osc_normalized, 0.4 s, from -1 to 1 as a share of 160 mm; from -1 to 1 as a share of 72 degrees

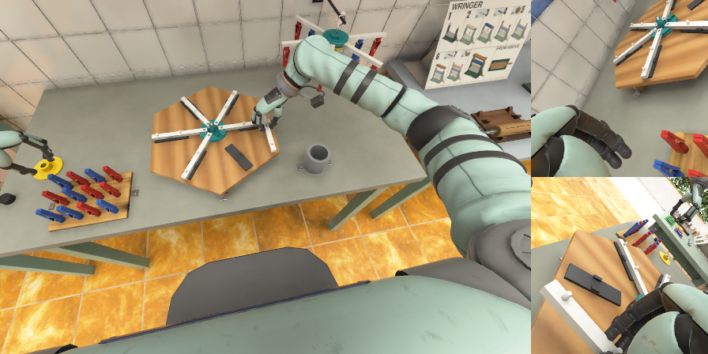R 504 -101 132, 1 0 -100, -8 100 0, 9, tips 13 27 104, 18 50 105, 3 49 105. L 444 423 182, -1 0 -100, -82 57 1, 26, tips 13 -20 105, 18 -58 106, 3 -59 106. Base. Camera 107 -12 587, 46 -11 -88, -19 -98 2

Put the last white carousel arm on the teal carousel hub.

[-0.112, 0.410, 0.003, -0.001, 0.005, 0.220, 1.00, 0.000, 0.000, 0.000, 0.000, 0.000, 0.000, 0.000, 0.000, 0.000, 0.001, 0.002, -0.001, 0.000, 0.000, 0.000, 0.35, 0.000, 0.000, 0.000, 0.000, 0.000, 0.000, 0.000, 0.000, 0.000, 0.000, 0.000, 0.000]
